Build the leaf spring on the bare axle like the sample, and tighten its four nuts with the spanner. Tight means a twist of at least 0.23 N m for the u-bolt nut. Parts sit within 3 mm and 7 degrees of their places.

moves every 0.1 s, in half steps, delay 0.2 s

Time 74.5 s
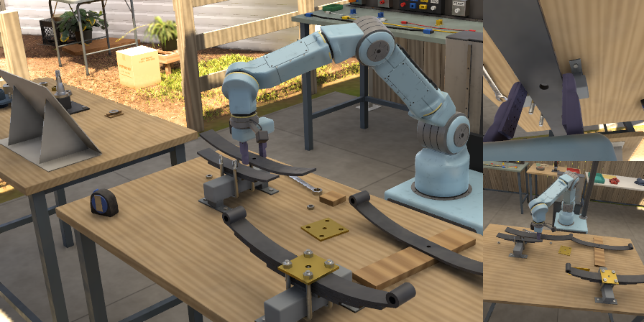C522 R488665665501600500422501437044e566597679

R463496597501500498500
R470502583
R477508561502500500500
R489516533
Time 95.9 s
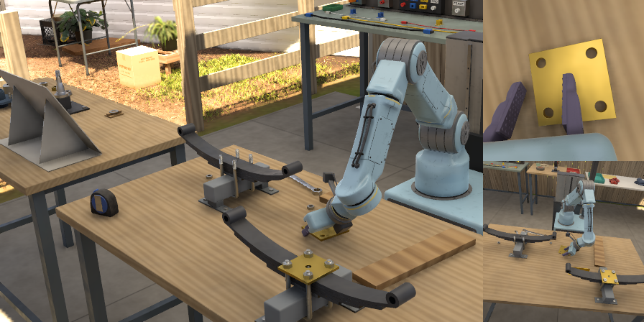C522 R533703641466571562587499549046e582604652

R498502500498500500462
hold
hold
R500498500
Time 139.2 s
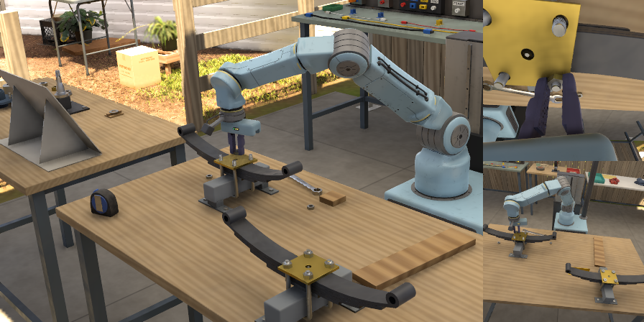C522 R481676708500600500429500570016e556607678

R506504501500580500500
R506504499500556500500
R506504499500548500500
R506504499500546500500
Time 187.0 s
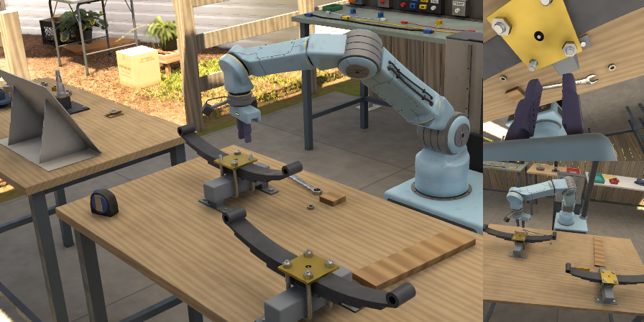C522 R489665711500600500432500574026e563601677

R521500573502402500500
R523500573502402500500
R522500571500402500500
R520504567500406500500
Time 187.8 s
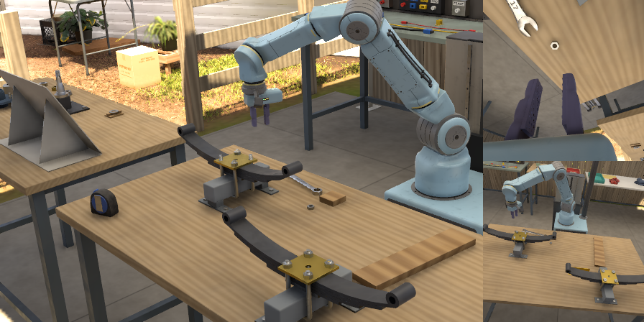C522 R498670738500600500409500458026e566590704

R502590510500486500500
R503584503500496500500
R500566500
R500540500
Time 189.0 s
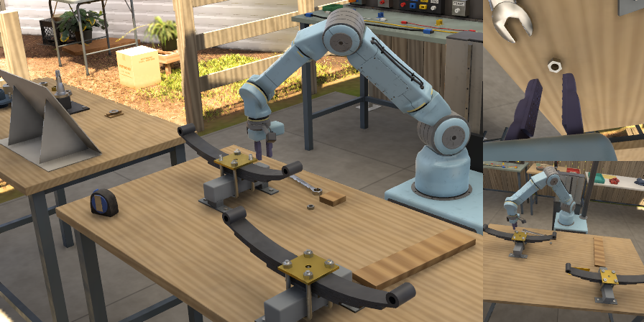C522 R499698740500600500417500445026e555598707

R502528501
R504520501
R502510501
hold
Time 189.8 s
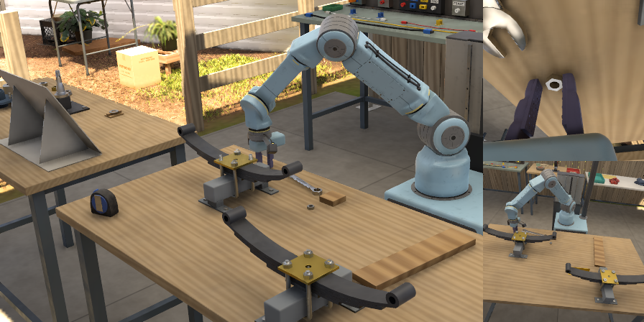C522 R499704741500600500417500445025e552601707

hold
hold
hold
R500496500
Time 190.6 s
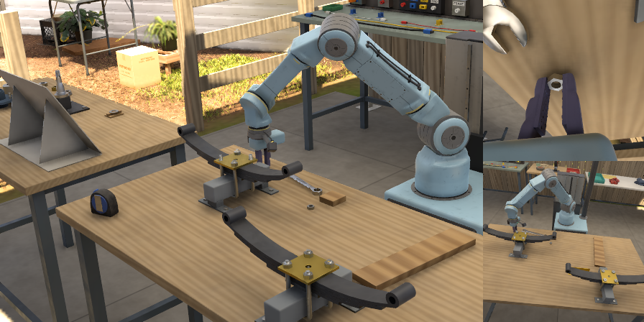C522 R499700741500600500417501445016e554599707

R500486500
R500496500
hold
hold
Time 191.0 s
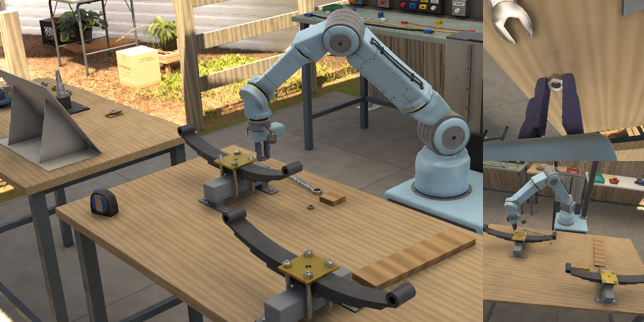C522 R499696741501600500417501445016e556598707

R500478498500498500500
R499456496500490500500
R499442488500472500500
R497444476500450500500
R496458464500426500500
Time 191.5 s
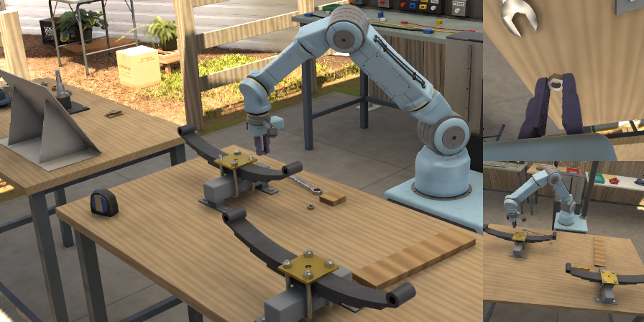C522 R499687739500600500426501433016e560594707

R496472456500408500500e523482503
R495480452500402500500
R495480450500398500500
R495482452500400500500
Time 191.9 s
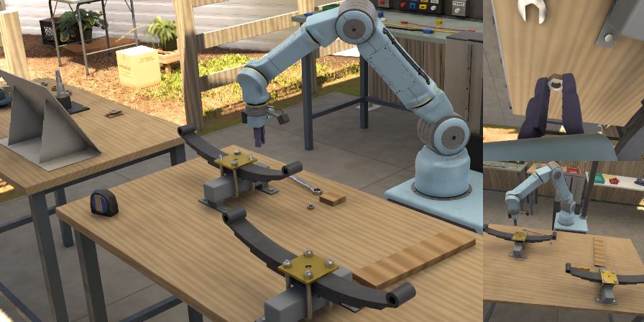C522 R498681730500600500476500403016e565590708

R493482450500400502500
R495482452500400502500
R495482452500400500500
R495482452500400500500
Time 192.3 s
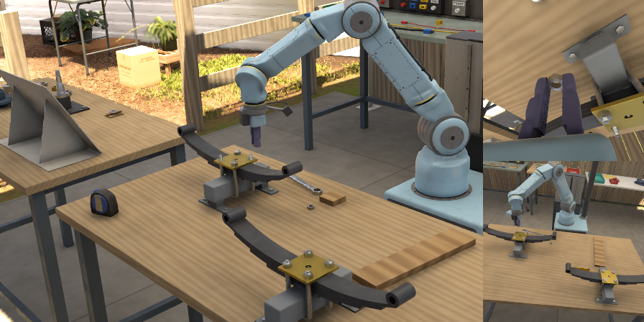C522 R496677719499600500558501419016e568588710

R495482452500400500500
R496482454500400500500
R493482452500398502500
R495484452500398502500
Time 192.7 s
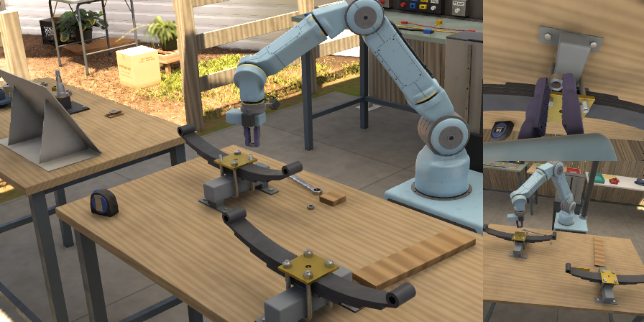C522 R495673709500600500596500471016e569587712

R495482452502402500500
R495486460502414500500
R496490466500430500500
R499502480500456500500
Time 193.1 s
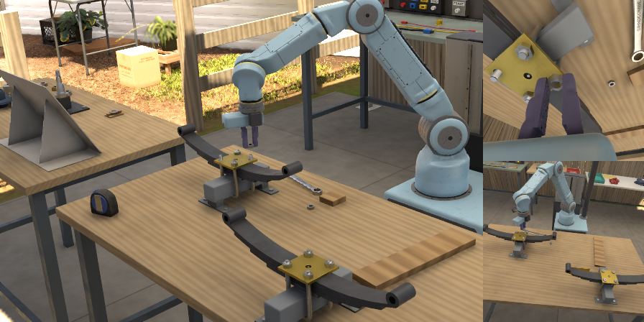C522 R494670699499600500591500542016e569587713

R500514490500480500500
R500512498500492500500
hold
R500500500
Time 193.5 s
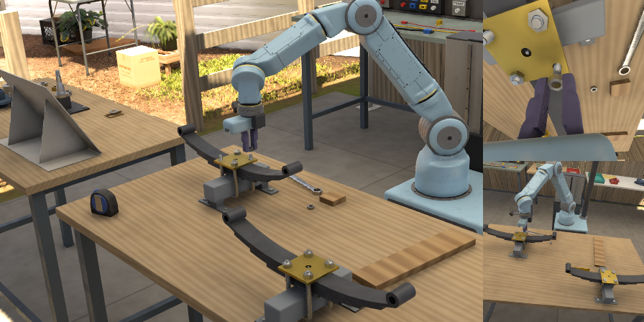C522 R494671697499600500579500561016e567588713

hold
hold
R500508500500500498500
R500514498
R500516498
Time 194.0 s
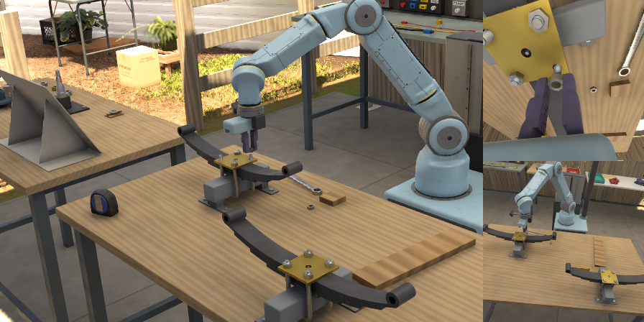C522 R494672696500600500579500561016e567588713

R500514500
R500514500
R500514498
R500506498
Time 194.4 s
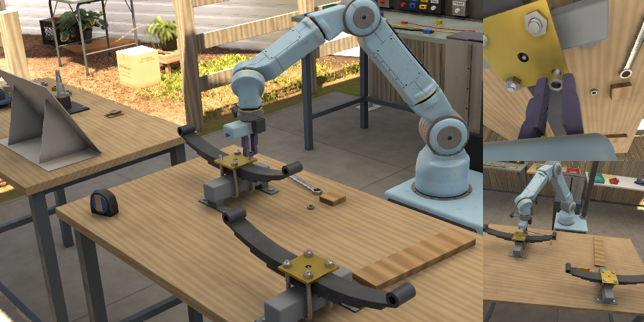C522 R494675697501600500579500561016e566589713

R500504498
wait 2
R501504496498526500500
R503504493498554500500
R502504491498580500500
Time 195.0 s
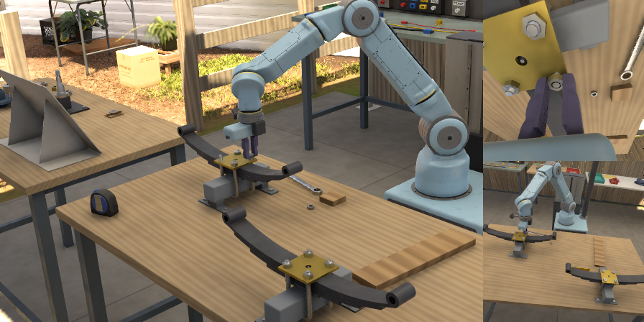C522 R494675696500600500584500555016e566589712

R502504491498600500500
R500504490498612500500
R500504490498612499500
R498504490498614499500
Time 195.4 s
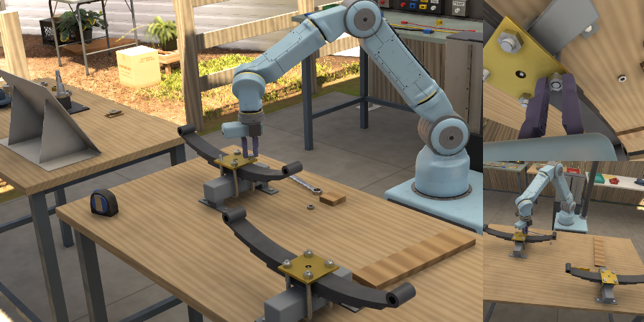C522 R494675695500600500600500499016e567589707

R496504491500614498500
R494506491500614498500
R494506493498612499500
R492506494498612499500
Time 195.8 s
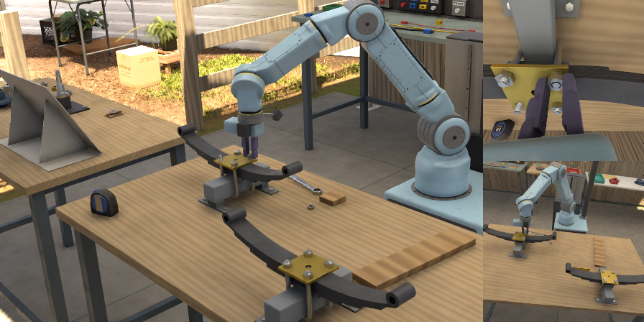C522 R493675694500600500566500424016e567590700

R493506496498614499500
R493506497498612499500e497514460
R494506499498612499500
R494506499498614499500
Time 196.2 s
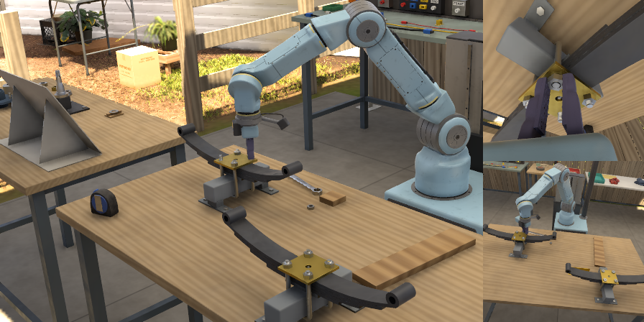C522 R492675693500600500488500401016e567592692

R494506501498612499500
R497506503498612499500
R497506503498612499500
R499506504498612499500
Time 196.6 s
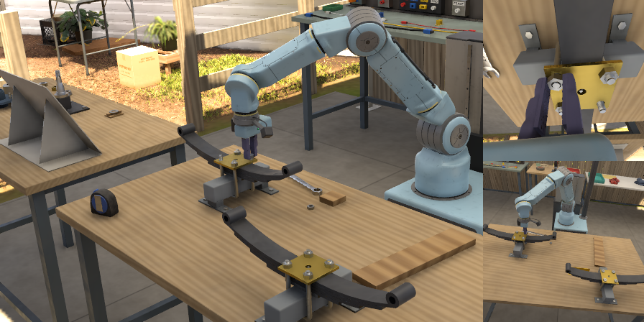C522 R490675694500600500418500443016e566595685

R501506504498612500500
R503506503498614500500
R505506503498612499500
R505508503498612499500e497532451
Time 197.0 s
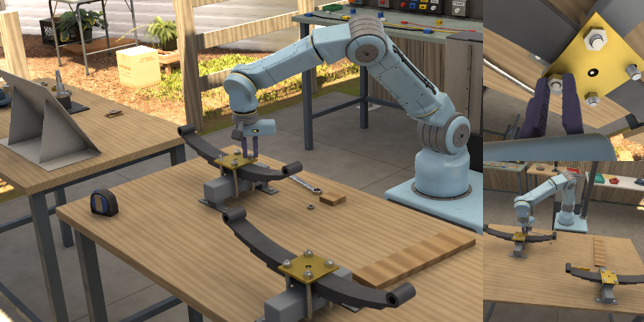C522 R490675696500600500403500522016e566599677

R507508503498612500500
R508508500500612500500
R508508500500614498500
R510508498498612499500
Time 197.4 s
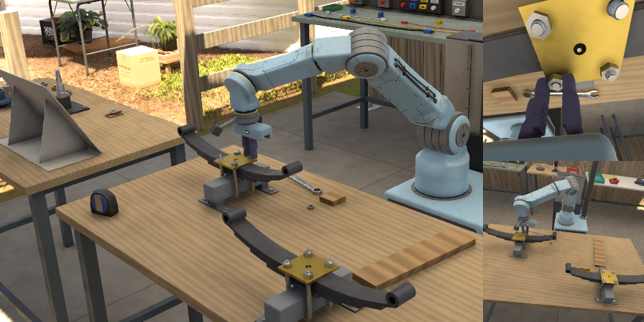C522 R491675697500600500451500587016e565606667

R509508496500610500500
R509508494500594500500
R507508494500572498500
R505508495500542498500
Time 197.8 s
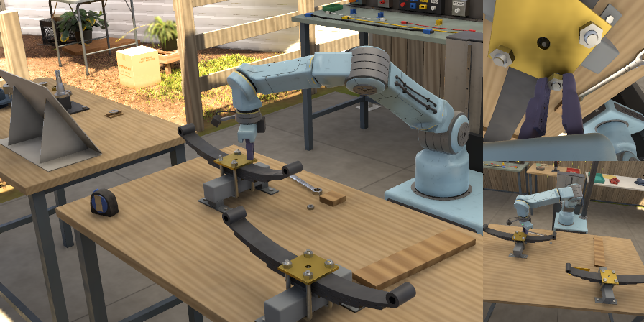C522 R493675697500600500537500593016e564615658

hold
hold
R500500500500500500500
hold
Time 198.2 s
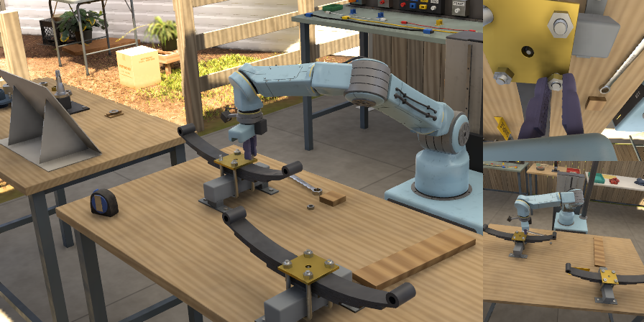C522 R493675697500600500553500585016e563617656

hold
hold
R500500500500500500510
R500500500500500500509
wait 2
R500500498500498500500
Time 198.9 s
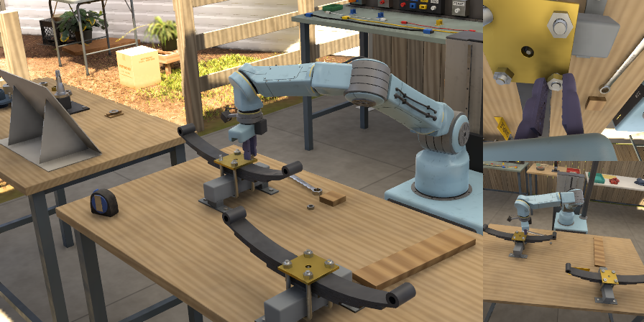C522 R493675697500600500553500585025e563617656

R500502500500480500500
R501504504500454500500
R497504505498426500500
R491502504500404500500
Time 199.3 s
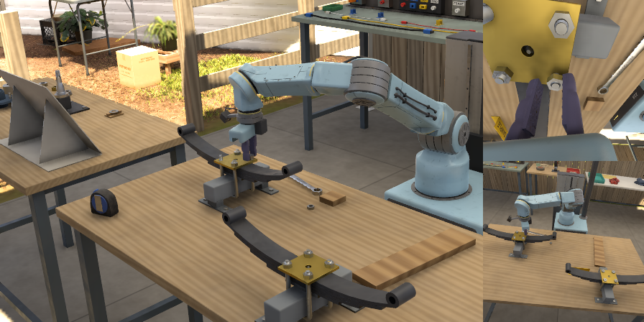C522 R493675698500600500538500592025e564615658

R488500501500394500500
R489500496500392500500
R491498496500392500500
R490498494500392500500
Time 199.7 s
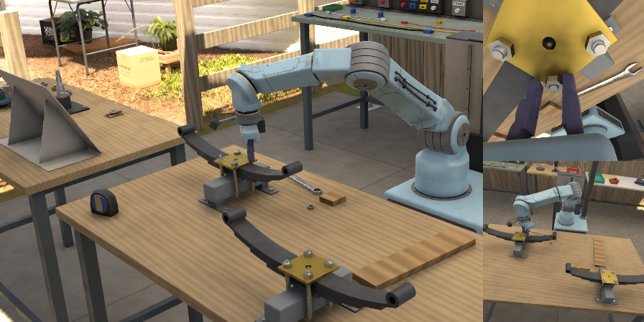C522 R491676698500600500463500593025e564606667

R492498492500390500500
R494500491500390500500
R497500488500392502500
R497500488500390502500
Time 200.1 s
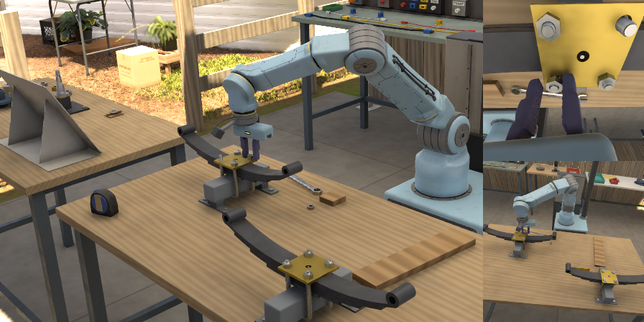C522 R489676696500600500407500536025e565600677

R502498489500390500500
R502500491500390500500
R506500490500392500500
R508500490500390500500
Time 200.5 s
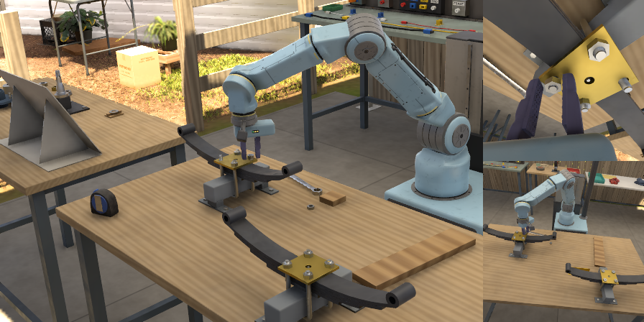C522 R489676694500600500406500465025e565595685

R508498492500390500500
R509500496500392502500
R512500497500390502500
R512500499502392501500
